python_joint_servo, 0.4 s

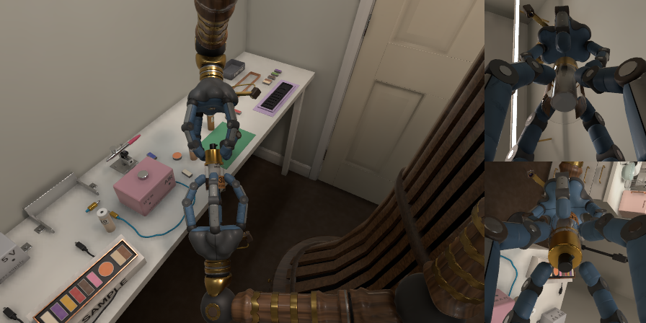R joints -43 101 133 116 105 101 54, 512 -6 1050, -16 80 -58, 68 51 52, 58, tips 0 -39 179, 39 0 179, 0 39 179, -39 0 179. L joints -30 -8 29 82 131 -90 -108, 500 50 1009, 16 -80 58, 8 -57 -81, 38, tips 0 28 177, 29 0 178, 0 -29 178, -28 0 178. Torso joints 469. Base. Camera 395 495 1548, 6 -69 -72, -99 -12 3
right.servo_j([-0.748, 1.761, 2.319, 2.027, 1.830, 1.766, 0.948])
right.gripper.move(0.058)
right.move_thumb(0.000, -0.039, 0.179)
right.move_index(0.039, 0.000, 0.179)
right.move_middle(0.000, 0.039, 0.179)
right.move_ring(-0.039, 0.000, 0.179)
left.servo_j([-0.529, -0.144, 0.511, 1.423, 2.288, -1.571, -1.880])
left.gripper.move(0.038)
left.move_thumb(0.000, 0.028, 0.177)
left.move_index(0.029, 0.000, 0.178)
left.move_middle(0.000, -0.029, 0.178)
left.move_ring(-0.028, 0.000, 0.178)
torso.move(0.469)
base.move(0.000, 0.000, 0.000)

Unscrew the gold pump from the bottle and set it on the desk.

right.servo_j([-0.752, 1.760, 2.323, 2.029, 1.836, 1.761, 0.948])
right.gripper.move(0.050)
right.move_thumb(0.000, -0.035, 0.179)
right.move_index(0.036, 0.000, 0.179)
right.move_middle(0.000, 0.034, 0.179)
right.move_ring(-0.036, 0.000, 0.179)
left.gripper.move(0.023)
left.move_thumb(-0.002, 0.001, 0.161)
left.move_index(-0.013, 0.001, 0.150)
left.move_middle(0.001, 0.011, 0.152)
left.move_ring(0.008, -0.003, 0.155)
